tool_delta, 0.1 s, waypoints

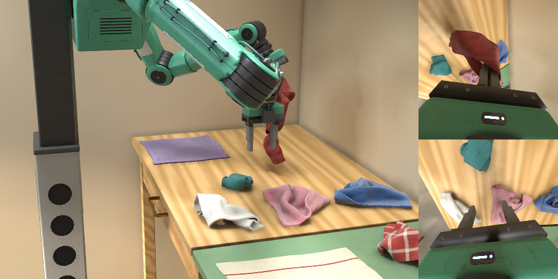R 149 538 1665, -2 100 -2, 93 2 36, 61. L 236 432 1910, 47 84 -25, 83 -52 -19, 4. Base. Camera 846, 0 30 95, 100 0 0

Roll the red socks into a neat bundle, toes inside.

R500500500500500500500 L498493487526505499497 B500500500
